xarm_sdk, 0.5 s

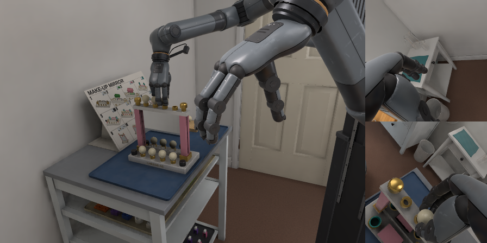R 437 -408 1043, -10 -22 -97, 45 86 -24, 19, tips 17 29 123, 25 64 124, 6 65 124, -14 43 56. L 453 203 1198, 0 0 -100, -100 0 0, 96, tips 17 13 122, 29 -106 123, 6 -107 125, -18 -107 121. Camera 627 521 1346, -24 -89 -38, -96 28 -4
right.set_servo_cartesian([437.5, -407.7, 1043.3, -166.4, 0.9, 152.6])
right.set_gripper_position(166)
right.move_thumb(17.1, 29.4, 122.9)
right.move_index(25.1, 64.3, 124.3)
right.move_middle(5.6, 65.0, 123.9)
right.move_ring(-13.6, 42.8, 56.3)
left.set_servo_cartesian([452.6, 203.5, 1198.5, -180.0, 0.0, -90.0])
left.set_gripper_position(850)
left.move_thumb(16.9, 12.7, 122.0)
left.move_index(29.1, -106.0, 123.5)
left.move_middle(5.6, -106.9, 124.6)
left.move_ring(-18.0, -107.0, 121.0)

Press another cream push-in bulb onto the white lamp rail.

right.set_servo_cartesian([437.4, -408.0, 1029.8, -166.4, 0.9, 152.6])
right.set_gripper_position(24)
right.move_thumb(22.0, 67.7, 103.9)
right.move_index(24.0, 45.5, 116.9)
right.move_middle(5.6, 46.8, 115.4)
right.move_ring(-13.4, 42.2, 56.7)
left.set_servo_cartesian([452.6, 203.2, 1198.5, -180.0, 0.0, -89.9])
